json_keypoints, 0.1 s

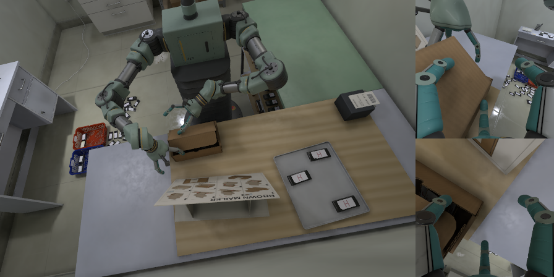R 580 -218 940, -1 14 -99, 7 -99 -14, 130, tips 0 -73 147, 63 37 146, -63 37 146. L 436 -158 986, 44 -83 -33, -62 -55 56, 119, tips 0 68 146, 59 -34 147, -56 -35 146. Base. Camera 924 43 1785, -43 -7 -90, 12 98 -13
{"right": {"points": [581.6, -234.2, 1059.0, 575.2, -143.5, 950.6, 585.7, -291.9, 929.8], "thumb": [0.0, -72.9, 147.0], "index": [63.3, 36.5, 146.2], "middle": [-63.5, 36.6, 146.5]}, "left": {"points": [382.1, -57.5, 1025.3, 392.6, -195.7, 1025.2, 478.4, -119.4, 947.1], "thumb": [0.0, 67.9, 146.3], "index": [58.7, -34.2, 146.6], "middle": [-56.3, -35.1, 146.5]}, "base": [0.0, 0.0, 0.000]}

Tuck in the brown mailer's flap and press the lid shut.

{"right": {"points": [580.8, -234.2, 1059.1, 573.9, -143.3, 950.7, 585.5, -291.9, 929.8], "thumb": [0.0, -73.8, 146.8], "index": [63.7, 36.7, 146.2], "middle": [-63.4, 36.5, 146.6]}, "left": {"points": [383.6, -57.6, 1025.6, 395.0, -195.1, 1024.8, 479.6, -120.1, 948.8], "thumb": [0.0, 68.6, 146.5], "index": [58.4, -34.5, 146.7], "middle": [-52.7, -34.4, 147.6]}}
